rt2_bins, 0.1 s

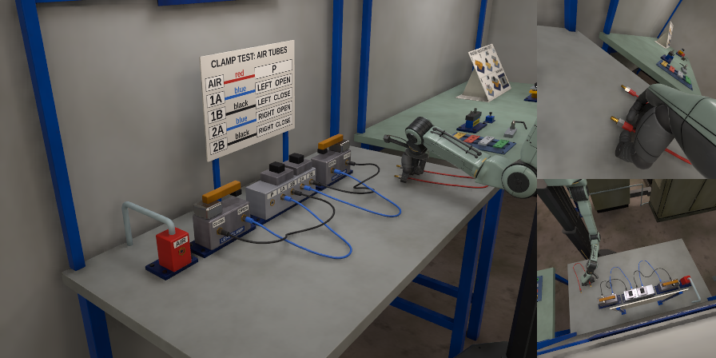R 42 -531 -3, 7 -13 -99, -89 -45 0, 10, tips 22 35 128, 23 77 130, 8 52 89, -13 49 80. Base. Camera 1400 509 689, -54 -75 -38, -80 59 -2

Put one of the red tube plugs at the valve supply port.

0 128 128 128 128 128 128 238 128 130 129 128 126 129 128 128 128 128 128 128 128 128 128
